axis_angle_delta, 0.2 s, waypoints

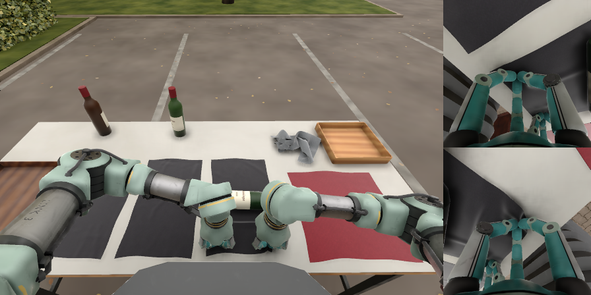R 344 -134 832, 1 0 -100, -100 0 -1, 2, tips 0 -7 143, 8 6 143, -8 4 143. L 346 14 832, 0 0 -100, 100 0 0, 4, tips 0 9 143, 9 -5 143, -9 -5 143. Base. Head 0 45. Camera 105 0 1472, 71 0 -71, 0 -100 0

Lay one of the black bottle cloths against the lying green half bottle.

right position: 0.3 0.0 -0.3; rotation: -0.23 0.23 -0.95 0.9; gripper: 0.0; thumb: 0.0 1.4 -0.8; index: -1.6 -1.1 -1.1; middle: 1.7 -0.9 -1.2
left position: 0.3 -0.1 -0.1; rotation: -0.82 0.57 -0.03 0.1; gripper: 0.4; thumb: 0.0 -1.5 -0.8; index: -1.9 1.1 -1.4; middle: 1.9 1.1 -1.4
base: 0.0 0.0 0.0
head: 0.1 0.0
